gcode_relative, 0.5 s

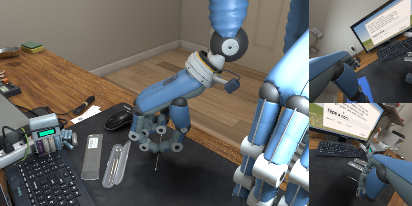R 628 -265 40, 9 4 -100, 62 -78 2, 0, tips 30 63 175, 34 84 178, 11 69 103, -18 67 92. L 681 42 235, 0 0 -100, -100 0 0, 154, tips 26 17 196, 37 -167 199, 7 -168 200, -22 -169 194. Camera 1041 144 525, -60 -61 -51, -71 70 -1

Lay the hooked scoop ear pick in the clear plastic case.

T1 G91 G1 X8.1 Y-7.2 Z6.5 A1.6 B1.6 C0.5 S0.0
T1 M100 (middle) 0.0 1.0 -0.6
